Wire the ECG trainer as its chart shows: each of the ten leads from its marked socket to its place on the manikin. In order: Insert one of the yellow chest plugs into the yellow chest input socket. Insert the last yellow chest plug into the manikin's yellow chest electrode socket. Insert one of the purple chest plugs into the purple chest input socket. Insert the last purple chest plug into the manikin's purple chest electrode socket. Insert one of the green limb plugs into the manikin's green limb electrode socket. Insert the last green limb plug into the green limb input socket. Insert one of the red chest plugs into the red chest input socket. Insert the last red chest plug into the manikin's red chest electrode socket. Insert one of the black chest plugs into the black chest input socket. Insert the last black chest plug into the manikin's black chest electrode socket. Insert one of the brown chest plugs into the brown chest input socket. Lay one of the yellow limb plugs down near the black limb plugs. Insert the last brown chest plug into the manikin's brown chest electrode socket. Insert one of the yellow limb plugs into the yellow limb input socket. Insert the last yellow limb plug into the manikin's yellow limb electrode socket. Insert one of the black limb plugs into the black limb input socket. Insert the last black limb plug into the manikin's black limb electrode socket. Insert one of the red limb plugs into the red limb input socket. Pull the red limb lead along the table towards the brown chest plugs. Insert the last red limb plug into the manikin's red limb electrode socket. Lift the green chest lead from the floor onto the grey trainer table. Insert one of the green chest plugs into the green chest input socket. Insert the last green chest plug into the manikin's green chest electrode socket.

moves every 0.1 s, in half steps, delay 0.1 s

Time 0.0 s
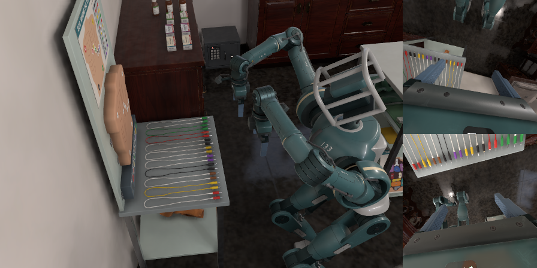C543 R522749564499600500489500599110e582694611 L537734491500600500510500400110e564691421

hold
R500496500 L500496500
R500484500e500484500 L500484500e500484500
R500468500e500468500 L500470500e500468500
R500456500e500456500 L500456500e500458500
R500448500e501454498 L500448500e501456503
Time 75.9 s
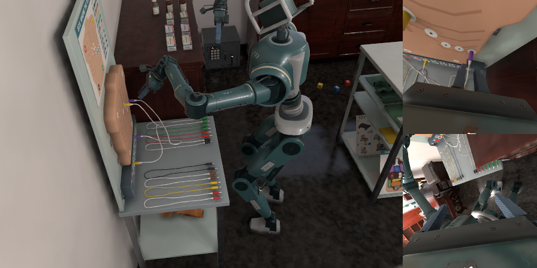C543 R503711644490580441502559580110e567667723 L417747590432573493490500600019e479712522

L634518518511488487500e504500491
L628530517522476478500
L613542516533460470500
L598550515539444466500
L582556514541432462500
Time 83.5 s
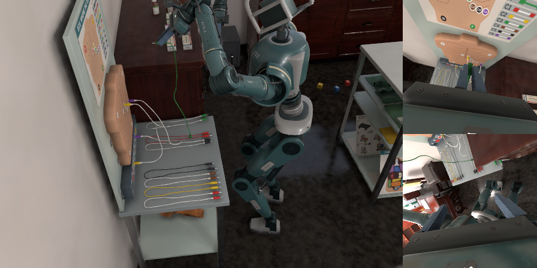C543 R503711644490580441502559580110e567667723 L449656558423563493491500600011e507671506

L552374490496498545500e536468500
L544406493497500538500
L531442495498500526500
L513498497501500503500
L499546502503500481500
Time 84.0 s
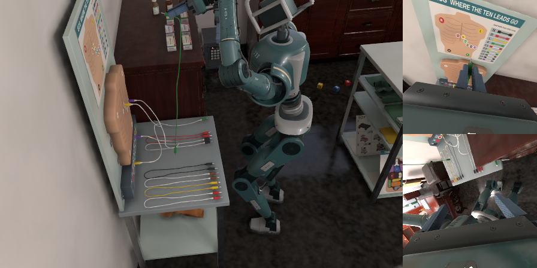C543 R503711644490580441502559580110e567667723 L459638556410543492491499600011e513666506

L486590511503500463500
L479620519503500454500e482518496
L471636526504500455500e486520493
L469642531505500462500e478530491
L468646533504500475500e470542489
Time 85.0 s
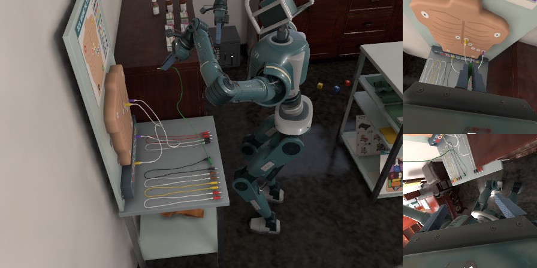C543 R503711644490580441502559580110e567667723 L444709570432573493490500600011e500684502

L468646524
L468648524
L467646522
L463644520
L456642516e466550528
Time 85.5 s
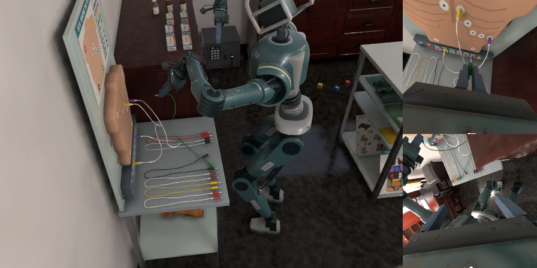C543 R503711644490580441502559580110e567667723 L435748576433574494490499600011e491698506

L446642514e466548532
L434630507499500502500
L420616503
L413582499
L413550495499502502500
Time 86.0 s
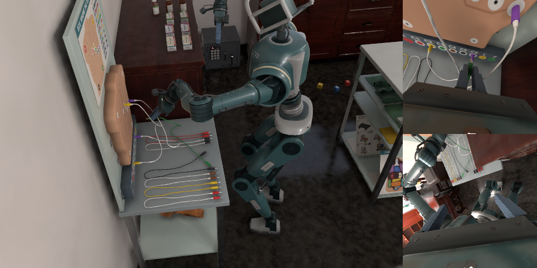C543 R503711644490580441502559580110e567667723 L419776578433574494490500600011e483711515

L431518495
L448512497
L477496497
hold
L498496499
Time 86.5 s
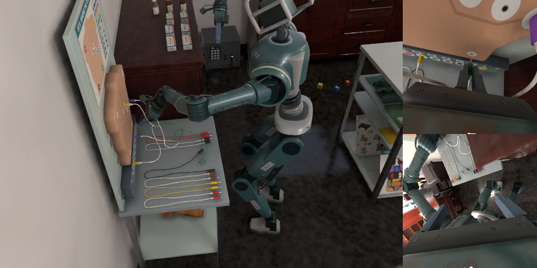C543 R503711644490580441502559580110e567667723 L409779577432573494491500600011e481713519

hold
hold
hold
L496500500500498500500
L492500498
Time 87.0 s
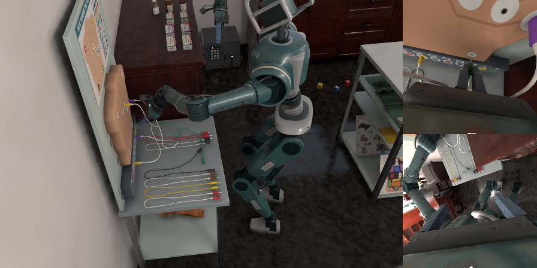C543 R503711644490580441502559580110e567667723 L408779577432573494491500600011e481713519

L490500497
L490500497
L489500499
L489500499
L489500499
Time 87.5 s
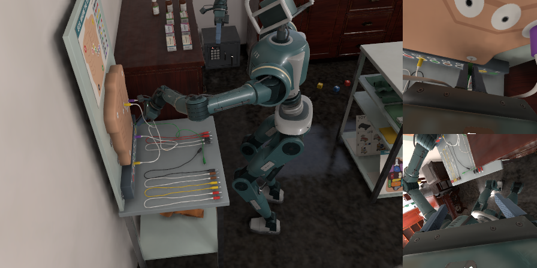C543 R503711644490580441502559580110e567667723 L405779577433574494490500600011e480713520

L488498496
L486498497
L484498496
L484498496
L484498496499498502500
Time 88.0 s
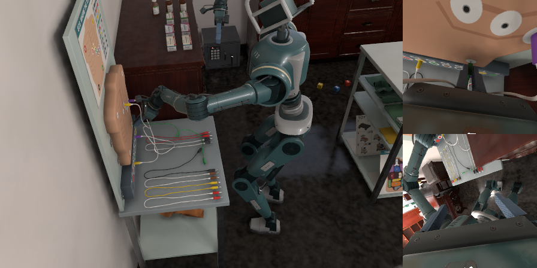C543 R504711644490580441502559580110e567667723 L403779577433574494491500600011e480713521

L479498496
L476498495
L476498495
L476498495
hold
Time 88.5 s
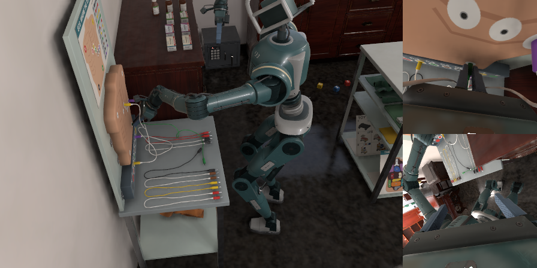C543 R504711644490580441502559580110e567667723 L402779576434575493490500600011e479713522

L497504501500500500500
hold
hold
hold
L496504500
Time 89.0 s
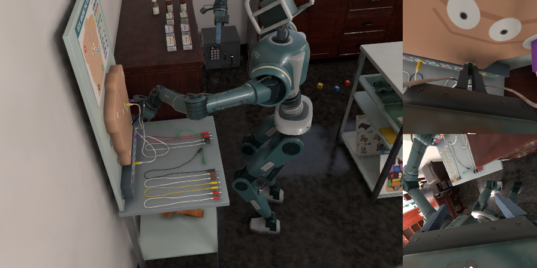C543 R503711644490580441502559580110e567667723 L402779576434575493490501599011e479713522

hold
hold
hold
hold
hold
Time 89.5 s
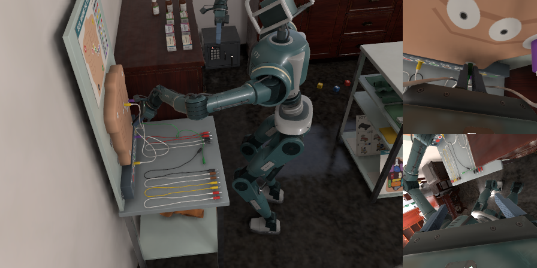C543 R503711644490580441502559580110e567667723 L402779576434575493490501599011e479713522

hold
hold
hold
hold
hold
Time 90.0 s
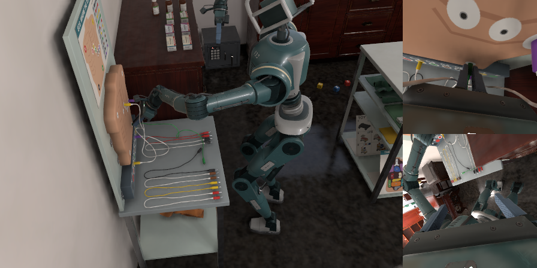C543 R503711644490580441502559580110e567667723 L402779576434575493490501599011e479713522

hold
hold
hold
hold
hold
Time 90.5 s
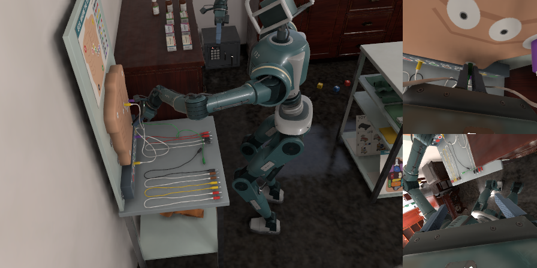C543 R503711644490580441502559580110e567667723 L402779576434575493490501599011e479713522

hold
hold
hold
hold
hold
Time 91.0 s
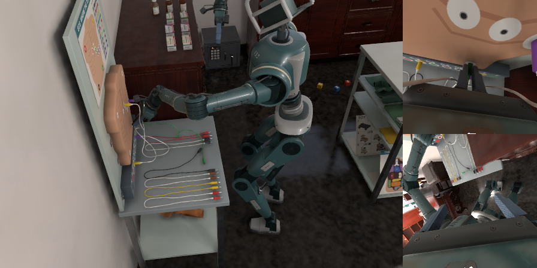C543 R503711644490580441502559580110e567667723 L402779576434575493490501599011e479713522

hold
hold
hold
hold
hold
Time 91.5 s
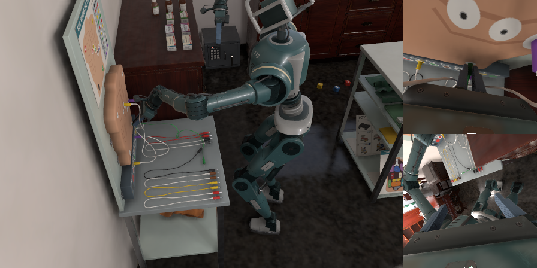C543 R503711644490580441502559580110e567667723 L402779576434575493490501599011e479713522

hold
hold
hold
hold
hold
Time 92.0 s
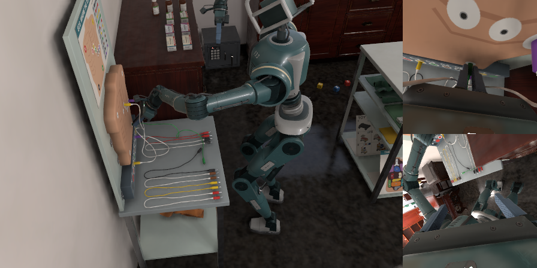C543 R503711644490580441502559580110e567667723 L402779576434575493490501599011e479713522

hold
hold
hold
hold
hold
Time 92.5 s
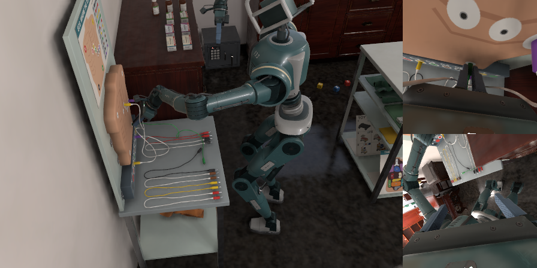C543 R503711644490580441502559580110e567667723 L402779576434575493490501599011e479713522

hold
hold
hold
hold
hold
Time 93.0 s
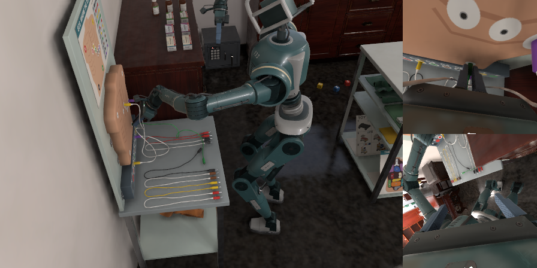C543 R503711644490580441502559580110e567667723 L402779576434575493490501599011e479713522

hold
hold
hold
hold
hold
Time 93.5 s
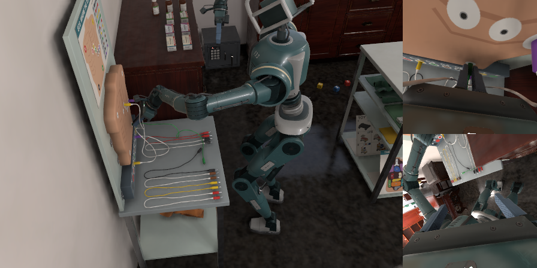C543 R503711644490580441502559580110e567667723 L402779576434575493490501599011e479713522

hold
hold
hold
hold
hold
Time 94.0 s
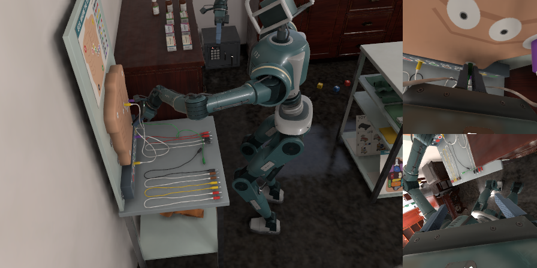C543 R503711644490580441502559580110e567667723 L402779576434575493490501599011e479713522

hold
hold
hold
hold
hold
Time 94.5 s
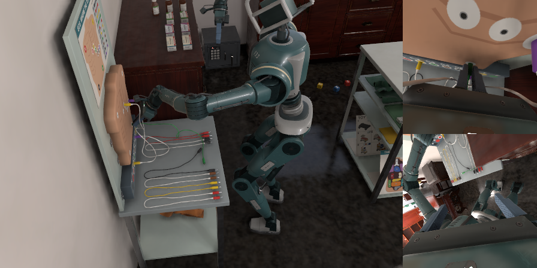C543 R503711644490580441502559580110e567667723 L402779576434575493490501599011e479713522

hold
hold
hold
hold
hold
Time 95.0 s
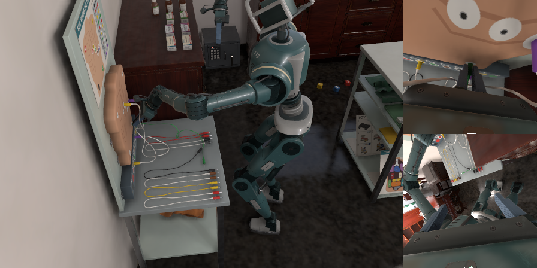C543 R503711644490580441502559580110e567667723 L402779576434575493490501599011e479713522

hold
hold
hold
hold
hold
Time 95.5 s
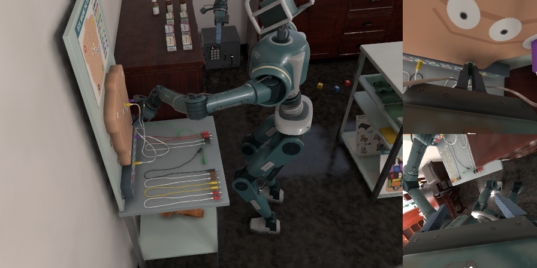C543 R503711644490580441502559580110e567667723 L402779576434575493490501599011e479713522

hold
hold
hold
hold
L500502500
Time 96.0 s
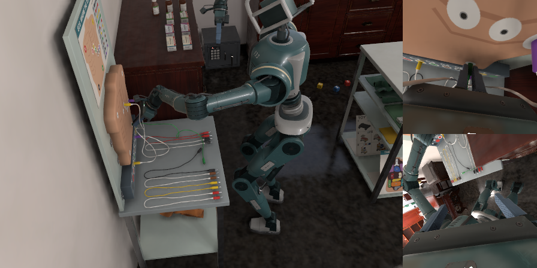C543 R503711644490580441502559580110e567667723 L402779576434575493490501599011e479713522

hold
hold
hold
L498502499500500500510
L498502499500500500509
hold
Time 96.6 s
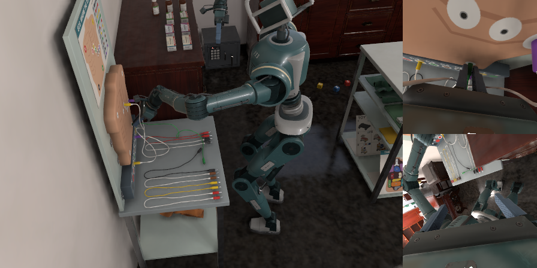C543 R503711644490580441502559580110e567667723 L402779576434575493490500600020e479713522

hold
L504492502
L514478503
L532470503
L557478506
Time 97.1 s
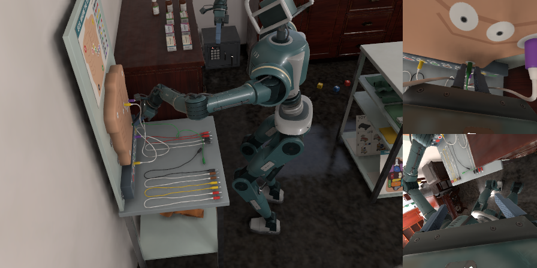C543 R503711644490580441502559580110e567667723 L405776577434575493490500600020e480712520

L583488508499500497500
L608494511498498495500
L626498511496498494500
L632504510493496492500e506490487
L631510505491494487500e499488502
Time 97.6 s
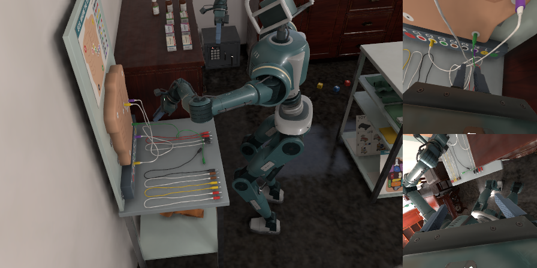C543 R503711643490580441502559580110e567667723 L437774579437577489488504599020e484710513

L631516501489490481500
L629524493488482479500
L624532484491468478500
L614538472496452480500
L599542462499434484500e486534524
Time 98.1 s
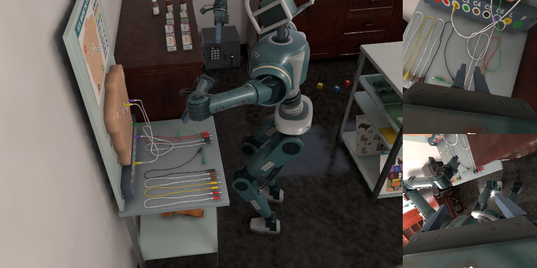C543 R503711644490580441502559580110e567667723 L466780575454585473468513594020e481712518

L580546455499422488521e491532518
L562548448496414496500e493522514
L547550445492410503500e495518515
L533550447488412512500e494514517
L520554450485414517500e496520513
